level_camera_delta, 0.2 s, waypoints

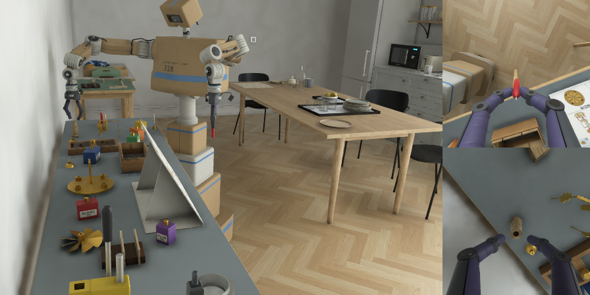R -788 538 2120, 0 100 1, 94 0 -33, 37, tips 0 -27 146, 0 27 147. L -21 448 1705, 0 100 0, -6 0 -100, 7, tips 0 12 146, 0 -11 147. Base. Camera 653, 1 31 95, 100 -3 0

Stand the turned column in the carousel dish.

R500518500500500500501t500500499i500501500 L500500500500500500493t500483492i500526486 B500500500
